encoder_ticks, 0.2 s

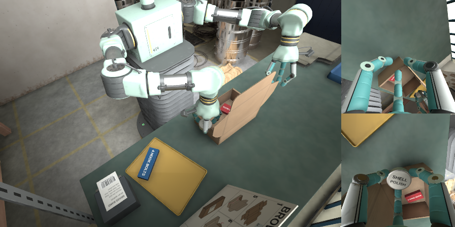R joints 102 24 -101 84 -111 102 73, 557 -118 892, 1 0 -100, -69 73 0, 50, tips 0 -31 147, 30 18 147, -29 17 147. L joints 81 40 -57 83 -139 117 -10, 618 241 944, 26 -24 -94, 95 -13 29, 29, tips 0 23 146, 20 -11 147, -20 -11 147. Torso joints 259. Base. Camera 838 -431 1503, -54 31 -78, 59 80 -10
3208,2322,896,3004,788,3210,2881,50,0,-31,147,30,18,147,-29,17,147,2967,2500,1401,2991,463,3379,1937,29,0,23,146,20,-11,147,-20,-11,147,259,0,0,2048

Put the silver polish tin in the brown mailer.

3198,2205,918,2922,790,3229,2989,35,0,-22,144,18,10,143,-17,10,143,2967,2500,1402,2991,464,3379,1937,29,0,22,146,20,-12,147,-20,-11,146,259,0,0,2048
